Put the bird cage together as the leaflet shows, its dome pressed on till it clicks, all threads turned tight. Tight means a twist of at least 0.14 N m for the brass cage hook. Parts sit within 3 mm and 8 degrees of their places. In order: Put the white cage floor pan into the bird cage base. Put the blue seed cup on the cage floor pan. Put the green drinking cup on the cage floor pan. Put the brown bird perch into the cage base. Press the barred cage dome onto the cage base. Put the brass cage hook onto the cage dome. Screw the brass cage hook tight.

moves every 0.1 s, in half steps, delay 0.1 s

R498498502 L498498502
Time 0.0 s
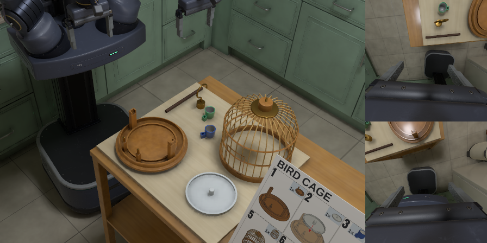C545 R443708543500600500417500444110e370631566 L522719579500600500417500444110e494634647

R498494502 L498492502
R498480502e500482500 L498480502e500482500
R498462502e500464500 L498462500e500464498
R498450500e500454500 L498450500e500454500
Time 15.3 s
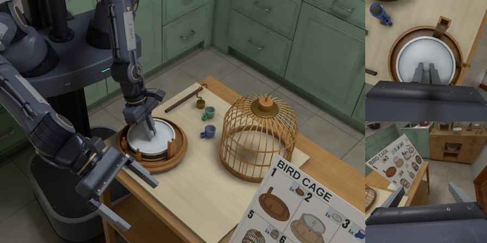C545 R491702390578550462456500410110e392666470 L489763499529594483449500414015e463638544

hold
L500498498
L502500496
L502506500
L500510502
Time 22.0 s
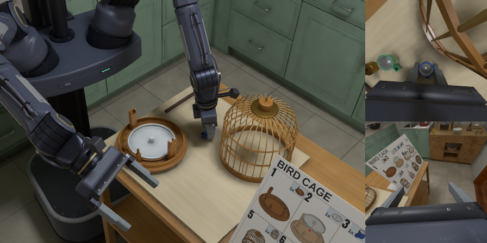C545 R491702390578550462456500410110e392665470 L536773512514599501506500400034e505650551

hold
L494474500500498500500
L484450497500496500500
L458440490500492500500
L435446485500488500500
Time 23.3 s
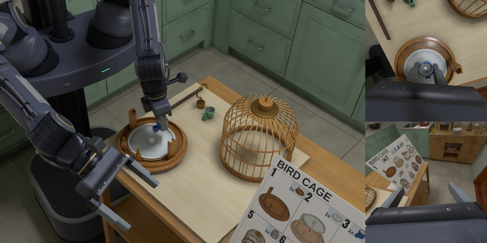C545 R491702390578550462456500410110e392666470 L495753501514599506537500407034e478636548

L415486478500484500500
L425490481500488502500
L441496485500492502500
L460504490500494500500
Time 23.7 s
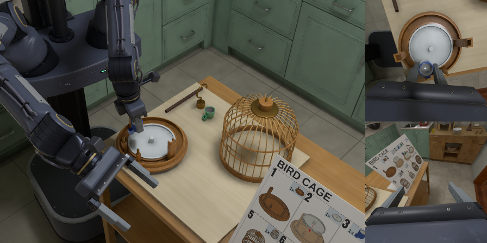C545 R491702390578550462456500410110e392666470 L477751496513599507547501412034e466636546

L478504497
L490502500
L496498502498500502500
hold
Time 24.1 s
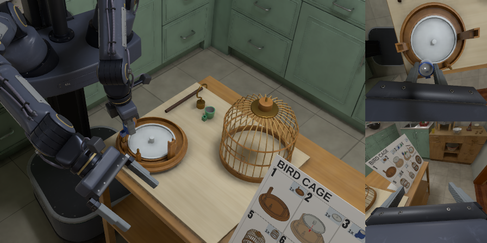C545 R491702390578550462456500410110e392666470 L473752494513599508549501413034e462637545

hold
hold
L502500500
L504502498500498498500
L504504498
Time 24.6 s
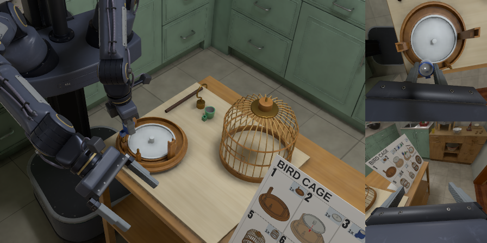C545 R491702390578550462456500410110e392666470 L473752494512599507549500413034e462637545

L502506500
L500508504
L500508504
L500506504
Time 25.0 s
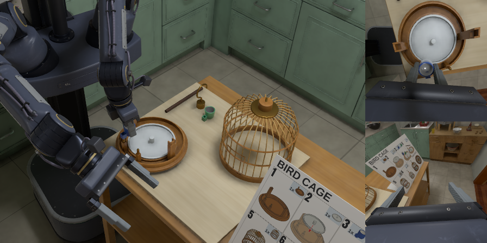C545 R491702390578550462456500410110e392666470 L473753494513599508550500413034e462638544

L500504502
hold
hold
hold
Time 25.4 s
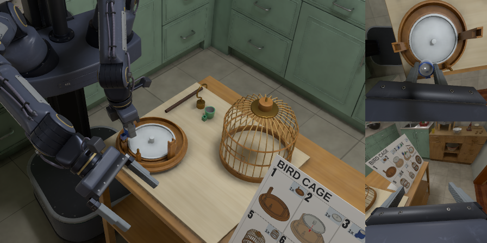C545 R491702390578550462456500410110e392666470 L473754494513599508550500413034e462639543

L500504502
L500510502
L500512502
L500512502
L500510502
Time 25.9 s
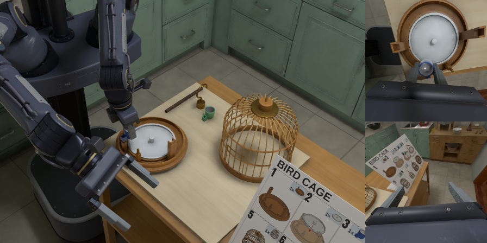C545 R491702390578550462456500410110e392666470 L473756494513599508550500413034e462640542

L500506502
L500504502
L500502502500500500519
hold
